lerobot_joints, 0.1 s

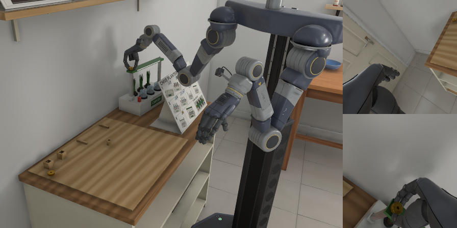R joints 85 40 -13 86 17 -89 -9, 256 -694 275, 0 0 -100, 54 -84 0, 20, tips 14 28 125, 23 65 125, 6 63 126, -10 42 59, -22 41 54. L joints -13 26 1 126 -8 -115 5, 429 146 325, 0 0 -100, -100 0 0, 96, tips 15 12 123, 21 -106 124, 4 -106 125, -13 -107 122, -28 -104 102. Torso joints 777. Base. Camera 1089 778 835, -54 -71 -45, -81 59 5
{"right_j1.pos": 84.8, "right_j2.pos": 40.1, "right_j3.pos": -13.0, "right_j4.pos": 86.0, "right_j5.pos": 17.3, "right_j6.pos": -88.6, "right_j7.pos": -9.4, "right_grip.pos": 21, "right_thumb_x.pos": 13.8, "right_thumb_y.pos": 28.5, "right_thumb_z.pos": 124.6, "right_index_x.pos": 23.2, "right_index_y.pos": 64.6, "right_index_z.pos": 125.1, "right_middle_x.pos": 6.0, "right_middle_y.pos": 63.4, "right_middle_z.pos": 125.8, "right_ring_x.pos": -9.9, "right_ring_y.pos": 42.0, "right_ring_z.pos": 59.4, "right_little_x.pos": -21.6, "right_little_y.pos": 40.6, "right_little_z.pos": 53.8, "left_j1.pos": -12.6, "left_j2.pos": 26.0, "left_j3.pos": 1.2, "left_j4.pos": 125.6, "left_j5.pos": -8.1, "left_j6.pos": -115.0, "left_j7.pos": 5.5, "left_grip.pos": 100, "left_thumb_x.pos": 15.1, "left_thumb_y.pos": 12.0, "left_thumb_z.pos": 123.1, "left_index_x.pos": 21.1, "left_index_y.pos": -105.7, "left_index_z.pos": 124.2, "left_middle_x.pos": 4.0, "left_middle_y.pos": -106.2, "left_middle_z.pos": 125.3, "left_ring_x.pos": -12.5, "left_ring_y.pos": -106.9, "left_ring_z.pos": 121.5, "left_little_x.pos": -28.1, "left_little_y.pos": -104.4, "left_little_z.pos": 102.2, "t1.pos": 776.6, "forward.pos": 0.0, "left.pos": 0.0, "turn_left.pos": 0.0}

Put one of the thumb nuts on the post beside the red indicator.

{"right_j1.pos": 78.7, "right_j2.pos": 39.2, "right_j3.pos": -14.9, "right_j4.pos": 88.0, "right_j5.pos": -2.5, "right_j6.pos": -91.2, "right_j7.pos": 19.4, "right_grip.pos": 5, "right_thumb_x.pos": 15.6, "right_thumb_y.pos": 34.1, "right_thumb_z.pos": 123.3, "right_index_x.pos": 22.6, "right_index_y.pos": 60.8, "right_index_z.pos": 124.2, "right_middle_x.pos": 5.9, "right_middle_y.pos": 61.1, "right_middle_z.pos": 124.3, "right_ring_x.pos": -9.9, "right_ring_y.pos": 42.0, "right_ring_z.pos": 59.4, "right_little_x.pos": -21.4, "right_little_y.pos": 40.6, "right_little_z.pos": 53.8, "left_j1.pos": -12.6, "left_j2.pos": 26.1, "left_j3.pos": 1.2, "left_j4.pos": 125.6, "left_j5.pos": -8.1, "left_j6.pos": -115.0, "left_j7.pos": 5.5, "left_grip.pos": 100, "left_thumb_x.pos": 15.0, "left_thumb_y.pos": 12.0, "left_thumb_z.pos": 123.1, "left_index_x.pos": 21.1, "left_index_y.pos": -105.7, "left_index_z.pos": 124.2, "left_middle_x.pos": 4.0, "left_middle_y.pos": -106.2, "left_middle_z.pos": 125.3, "left_ring_x.pos": -12.6, "left_ring_y.pos": -106.9, "left_ring_z.pos": 121.5, "left_little_x.pos": -28.2, "left_little_y.pos": -104.4, "left_little_z.pos": 102.2, "t1.pos": 776.6, "forward.pos": 0.1, "left.pos": 0.0, "turn_left.pos": 0.0}
